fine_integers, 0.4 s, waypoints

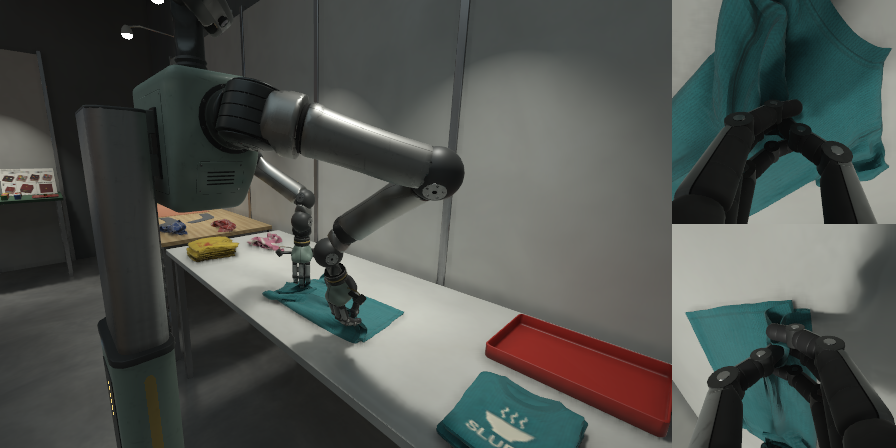R 381 -194 68, 38 0 -92, -92 0 -38, 0, tips 0 -9 143, 23 -7 141, 0 7 149, -23 -9 142. L 445 131 57, 0 0 -100, 68 73 0, 0, tips 0 3 144, 23 8 141, 0 -13 150, -23 8 141. Base. Camera -220 -789 533, 65 72 -22, 74 -67 1
38059,-19413,6819,-20093,20018,-3959,0,0,-866,14319,2303,-728,14130,0,745,14851,-2303,-875,14247,44502,13076,5724,11509,29230,-7,0,0,291,14361,2303,791,14148,0,-1259,15011,-2303,807,14139,0,0,0

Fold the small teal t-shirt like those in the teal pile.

39974,-19372,4281,-19418,19391,-4834,0,0,885,13272,2303,-701,14129,0,-1046,14036,-2303,-1020,14034,44940,13765,4118,10477,29323,977,0,0,-1624,13181,2303,855,14059,0,1086,14038,-2303,839,14119,-1,-48,-2
